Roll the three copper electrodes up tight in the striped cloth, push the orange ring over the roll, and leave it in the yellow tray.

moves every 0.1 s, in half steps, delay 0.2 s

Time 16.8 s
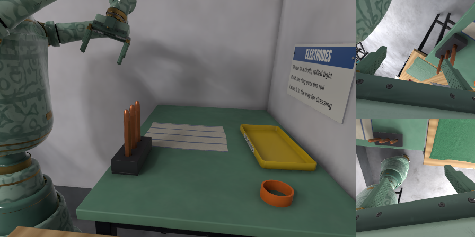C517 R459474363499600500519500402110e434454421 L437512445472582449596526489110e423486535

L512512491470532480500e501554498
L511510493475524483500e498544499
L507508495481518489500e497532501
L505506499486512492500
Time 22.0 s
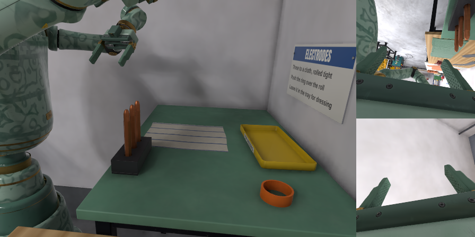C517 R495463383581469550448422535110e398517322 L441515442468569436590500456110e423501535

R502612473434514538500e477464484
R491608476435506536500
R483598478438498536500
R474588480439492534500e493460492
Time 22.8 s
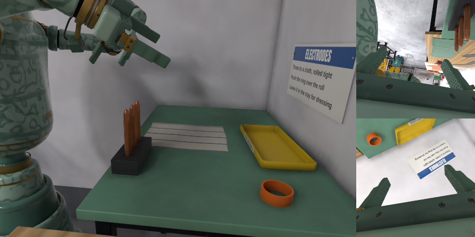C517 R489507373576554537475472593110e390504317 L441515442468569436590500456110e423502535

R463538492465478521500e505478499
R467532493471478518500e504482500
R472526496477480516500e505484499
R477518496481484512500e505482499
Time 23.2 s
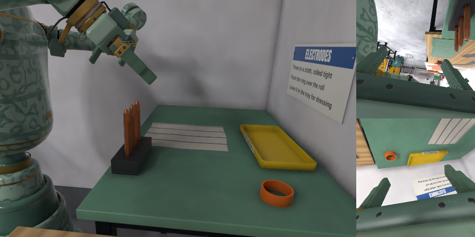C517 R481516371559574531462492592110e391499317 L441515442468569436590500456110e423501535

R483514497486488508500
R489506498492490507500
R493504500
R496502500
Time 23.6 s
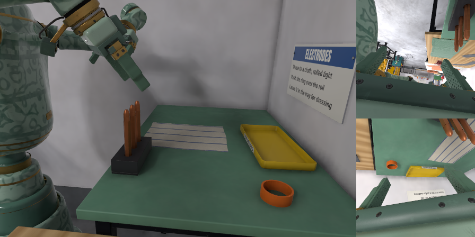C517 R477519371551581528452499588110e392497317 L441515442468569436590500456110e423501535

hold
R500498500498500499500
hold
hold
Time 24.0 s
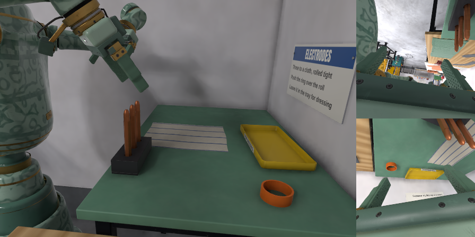C517 R477520371550582528452500588110e392497317 L441515442468569436590500456110e423501535

B503499498
B507498495
B511498492
B515497489
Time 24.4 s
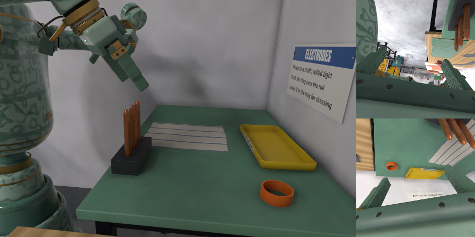C517 R478520370551582527453500588110e393497316 L442515441468569436589500455110e426501535

B518496486
B521495484
B524494482
R500500500 B525494482
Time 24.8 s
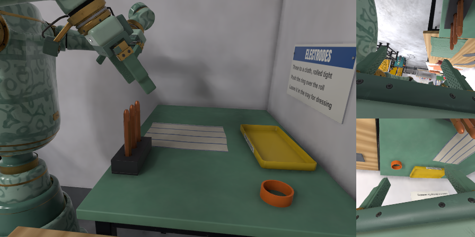C517 R483520364552582525456500590110e395497314 L450515437465569437587500452110e437501531

B526494481
B526494480
B526494481
B524495483
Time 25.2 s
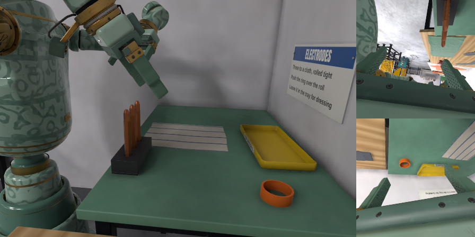C517 R489520355553582522462500592110e399497311 L461515430461569439584500446110e454501525

B522495484
B519495485
B516496488
B513497491
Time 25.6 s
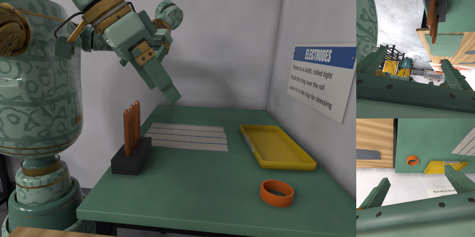C517 R495520348554582519467500594110e402497308 L470515424458569441582501442110e467501519

B509498494
hold
hold
hold
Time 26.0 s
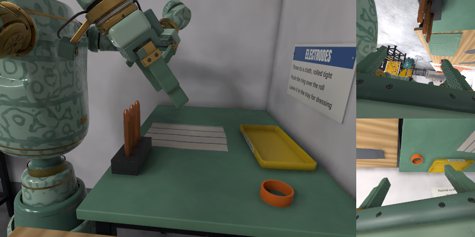C517 R497520345554582518468500595110e403497307 L474515421457569442580501441110e473501517

hold
hold
L510532515500500500464
L516566528500500500460
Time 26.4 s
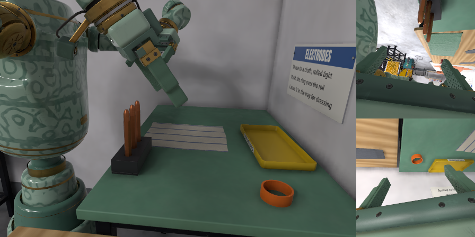C517 R497520345554582518468500595110e403497307 L473515421457569442580500441110e473501517

L517578531500500500460
L514576524500502500474
L510574515
L505572507501500498500
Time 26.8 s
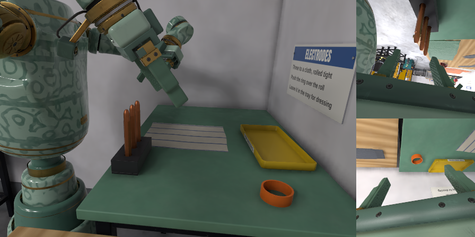C517 R497520345554582518468500595110e403497307 L477531427456569442580500440044e470512521

L500570504
L499564502
L500540500
hold
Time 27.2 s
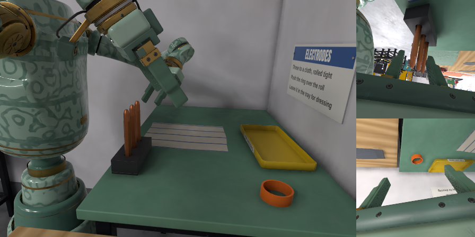C517 R496520345554582518468500595110e403497307 L478545428457569442580500440044e468519522

hold
hold
L488516484484500512497
L479532469467500525500
L474536464462500529500
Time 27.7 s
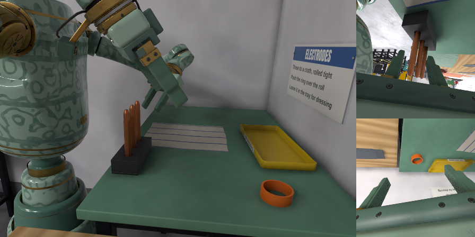C517 R496520345555582518468500595110e403497307 L478548428456568441580500440044e466525521

L474536464463500527500
L477528468473498519500
L479520472484498512500
L482514476
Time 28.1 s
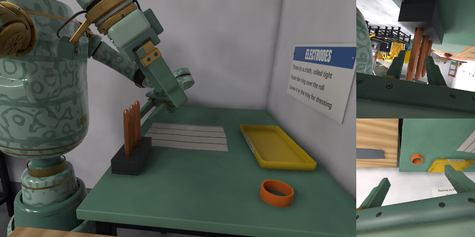C517 R496520345554582518468500595110e403497307 L472556420445539427580500440041e458541516

L483510478497500501460
L489506487500500500500
hold
hold
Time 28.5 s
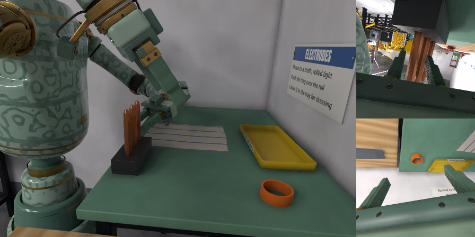C517 R496520345555582518468500595110e403497307 L469559415444533424580500440017e456544513

hold
hold
L500470500
L500442500
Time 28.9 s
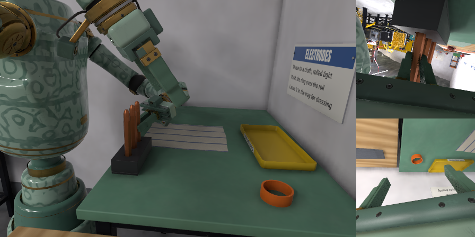C517 R496520345555582518468500595110e403497307 L469559415444534425580501440016e456544513

L500430500
L506432506501500498500
L528450535512496495500
L552472565525492489500
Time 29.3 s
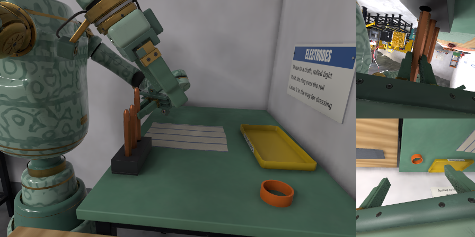C517 R496520345555582518468500595110e403497307 L469546415444535425580500440016e460538515

L558494568536490486500
L554514554544488484500
L552526542548488482500
L550530538549488480500
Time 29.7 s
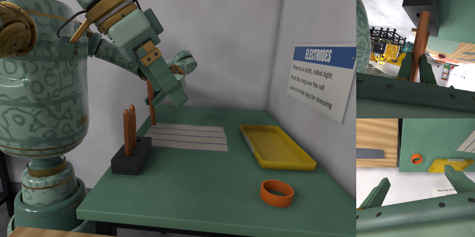C517 R496520345555582518468500595110e403497307 L481544428454559433585507448016e466525523

L550534538550486478500
L549534540552486479500
L549532540552486479500
L550530541550486478500
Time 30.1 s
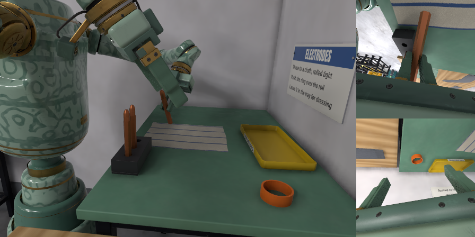C517 R496520345555582518468500595110e403497307 L492552436471586458591511460016e470512521

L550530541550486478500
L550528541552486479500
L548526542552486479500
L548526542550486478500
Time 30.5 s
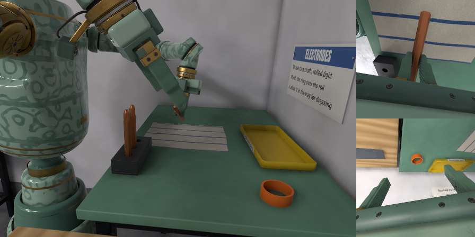C517 R496520345554582518468500595110e403497307 L503560446489599493596509475015e473503512

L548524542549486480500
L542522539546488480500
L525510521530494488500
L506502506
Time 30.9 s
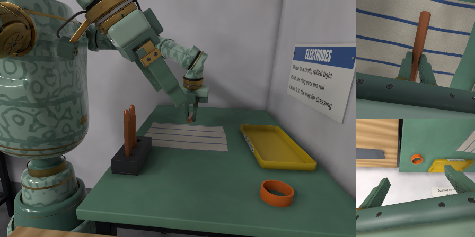C517 R497520345554582518468500595110e403497307 L514566455502596530599501488015e473500498

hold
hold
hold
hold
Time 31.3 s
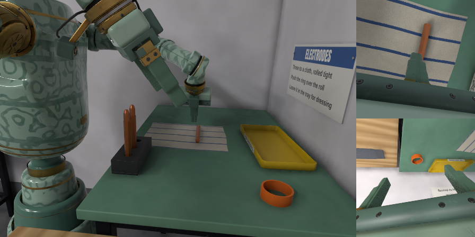C517 R496520345555582518468500595110e403497307 L515566456504594534599500488000e473500495

hold
L491474492495502501531
L482452480485506505533
L467460465472512512500
L455476451462516517500
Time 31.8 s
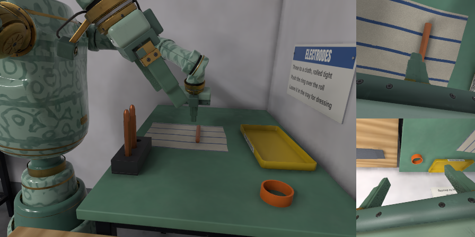C517 R497520345554582518468500595110e403497307 L514563454503595531599501487023e473497498

L447484444457518519500
L446484441455518518504
L445484440455520518500
L444482442454520520503
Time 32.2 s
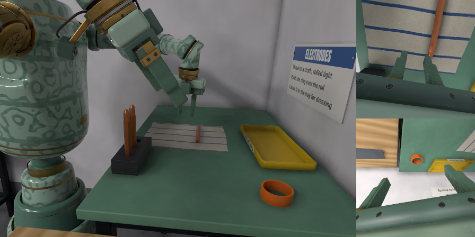C517 R496520345554582518468500595110e403497307 L504557443494600503596506473037e474500506

L444480442454520520500
L444480442456518521500
L442480441456518521500
L443478444455518518504
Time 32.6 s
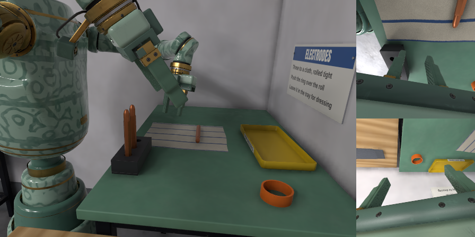C517 R496520345554582518468500595110e403497307 L492553430479593471590507457040e472509511

L443476446455518518500
L448476451458518517500
L467486469473512510500
L490496490
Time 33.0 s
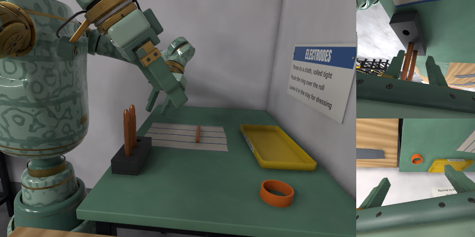C517 R496520345554582518468500595110e403497307 L479547418461575447582502443044e469521510

hold
hold
hold
hold
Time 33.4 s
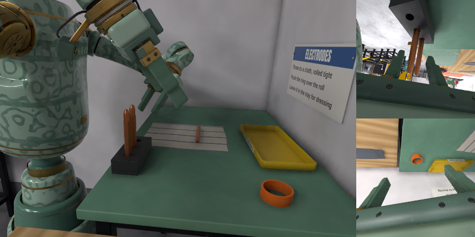C517 R496520345554582518468500595110e403497307 L477546415457570442580500440044e468522510

hold
L499502502
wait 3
L487518486483500513500
L476536470467500525496
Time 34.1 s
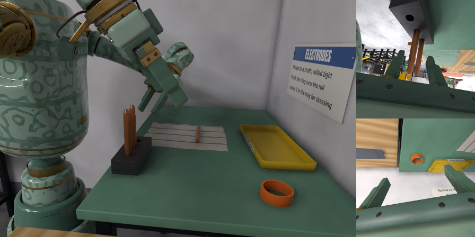C517 R496520345554582518468500595110e403497307 L477547415457570443580500440044e468523510

L473544466462500529500
L474540469463500527500
L475532472473500519500
L478522474485498510500
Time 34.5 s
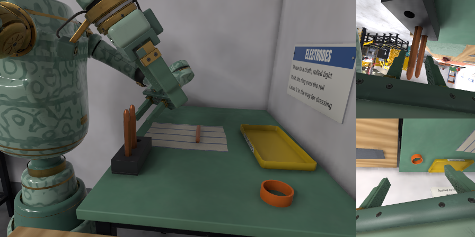C517 R496520345554582518468500595110e403497307 L473554409446546429580500440040e460539506

L480516475
L483510478499500502460
L489506487
hold
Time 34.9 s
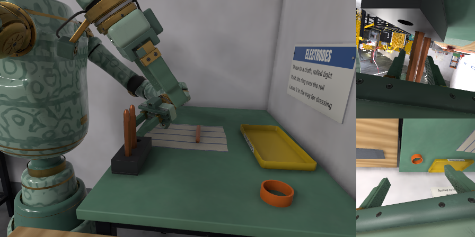C517 R496520345555582518468500595110e403497307 L468559403444534425580500440040e456544502

hold
hold
hold
L502470501
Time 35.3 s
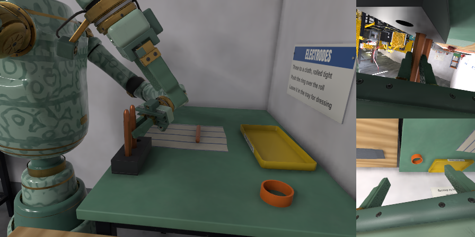C517 R496520345555582518468500595110e403497307 L467559402443534425580501440016e455544501

L502442501
L500428500
L504432505501498498500
L528450535510496494500
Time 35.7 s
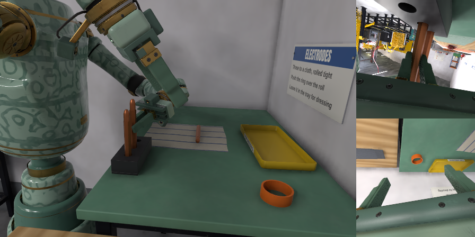C517 R496520345554582518468500595110e403497307 L467552402444535425580501440016e458541503

L553470568524494491500
L559492574536490486500
L553512563543488481500
L550526557549488480500
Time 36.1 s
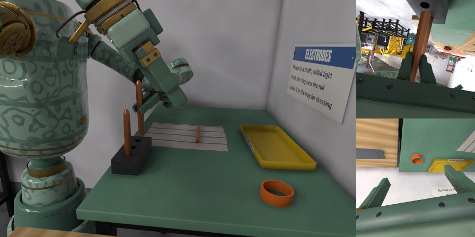C517 R497520345555582518468500595110e403497307 L475543412449547428583504444016e465530511

L548532556551486481500
L548534556551486481500
L548534556549486480500
L548532556550486478500
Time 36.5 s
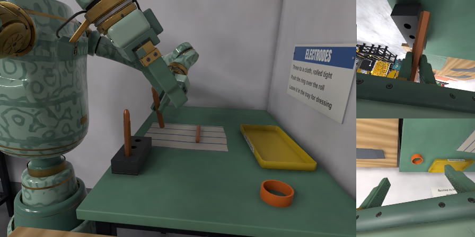C517 R496520345555582518468500595110e403497307 L486549424465577448589510455015e470517515

L547530558552486479500
L547530558552486479500
L547528558550486478500
L546526557551486481500
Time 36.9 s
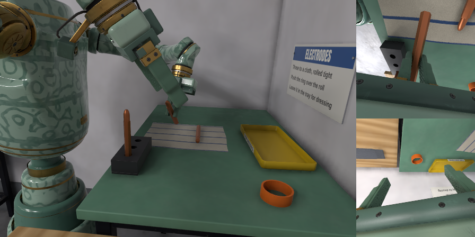C517 R496520345555582518468500595110e403497307 L497557437483596479595511470015e473506511

L546526557551488481500
L546524557552488479500
L542520555547488479500
L525510533529492487500
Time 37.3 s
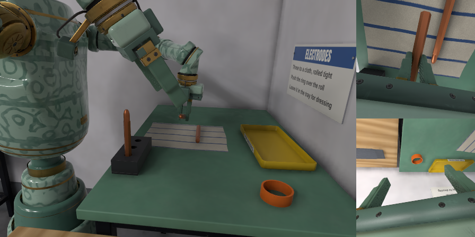C517 R496520345554582518468500595110e403497307 L508564450498599517598505483015e473501502

hold
hold
hold
L498500499
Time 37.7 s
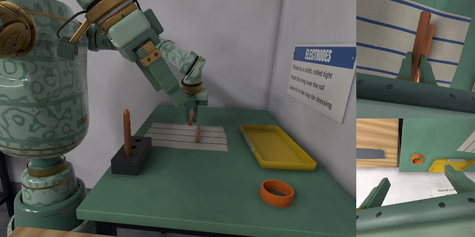C517 R497520345554582518468500595110e403497307 L512567456504594534599500489015e473501498

hold
L497512501
L497536501
L498552499
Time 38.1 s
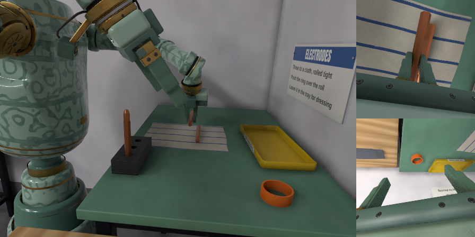C517 R496520345554582518468500595110e403497307 L512567456504594534599500488015e473502498

L500550500
L499536502
L497522501
L498514499
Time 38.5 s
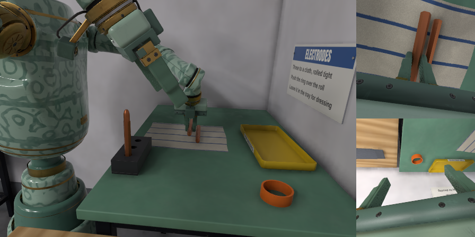C517 R497520345554582518468500595110e403497307 L512578456504594534599500489015e472509496

L498510499
L498512499
hold
L498512499500500500500
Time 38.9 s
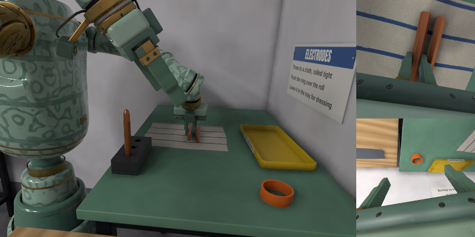C517 R496520345555582518468500595110e403497307 L512580456504594534599500488015e471510495

hold
hold
L499508502499500502510
L499500502
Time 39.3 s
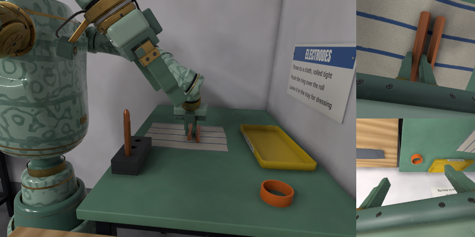C517 R496520345555582518468500595110e403497307 L512580456504594534599500488015e471510495

L497498501
L497490501
L498458499
L497428494497500501504
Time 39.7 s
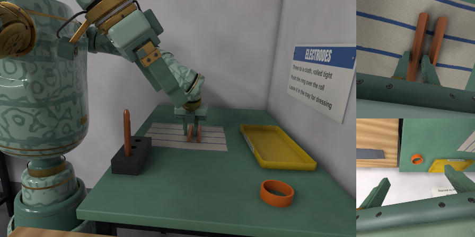C517 R497520345554582518468500595110e403497307 L512580456504594534599500488025e472509495

L483430474485506505500
L467448453472512512503e506470526
L453462433460516516500
L445470419454520520503
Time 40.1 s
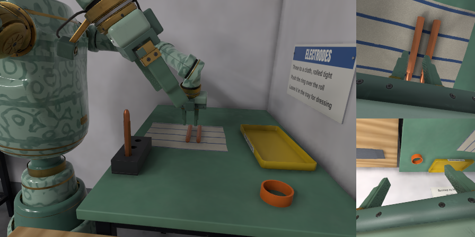C517 R496520345555582518468500595110e403497307 L510567452502596526599502485033e473501500

L443472416451522520500
L442472413448522521503
L441470415450520522500
L438468415450520522500
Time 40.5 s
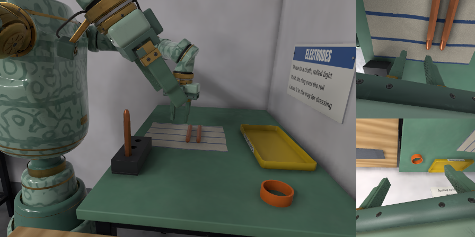C517 R496520345555582518468500595110e403497307 L498559434490599493594507468039e473505504

L438468415448522521500
L438468415448522521505
L438464415448520521500
L443466423452518518500
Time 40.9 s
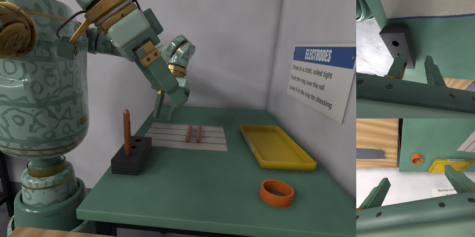C517 R496520345554582518468500595110e403497307 L487553418474590464588506453038e472512503

L464478454470512512500
L488492484
hold
hold
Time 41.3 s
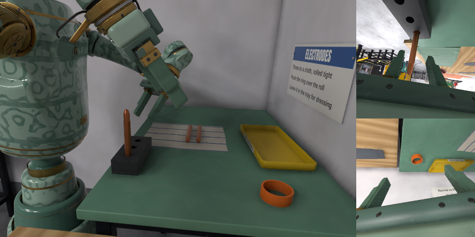C517 R496520345554582518468500595110e403497307 L476546403457570443580500440043e468522498

L487520486483500513500
L478538471467500525497
L473544466462500529500
L474542469464500526500
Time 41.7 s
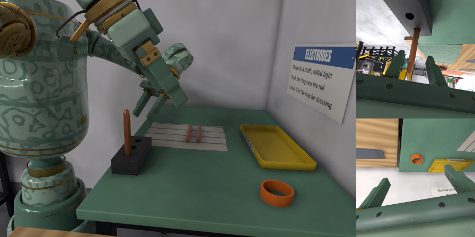C517 R496520345555582518468500595110e403497307 L474549400452561437580500440043e465530497

L475532472473500519500
L478522474484498512500
L480516475
L483512478499500502460
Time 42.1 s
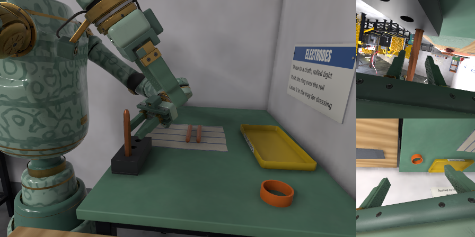C517 R496520345554582518468500595110e403497307 L469557393444536425580500440040e456542492

L489506487500500500500
L498502496
hold
hold
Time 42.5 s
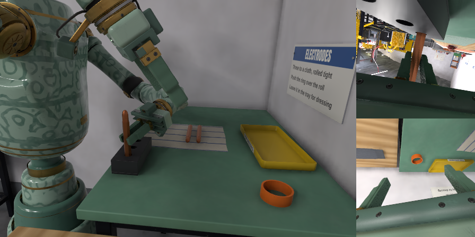C517 R496520345555582518468500595110e403497307 L466559390444534425580500440018e455543490

hold
L501474498
L501444498
L498428499
L503432506501500498500
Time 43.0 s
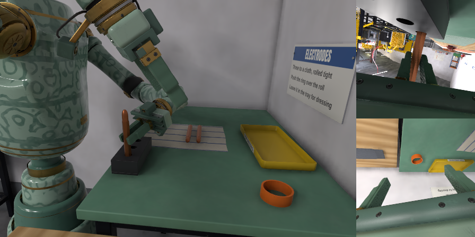C517 R496520345554582518468500595110e403497307 L466555390444535425580500440018e457541490

L527448537512496495500
L552470570524492491500
L555494581536490486500
L548512577544488484500
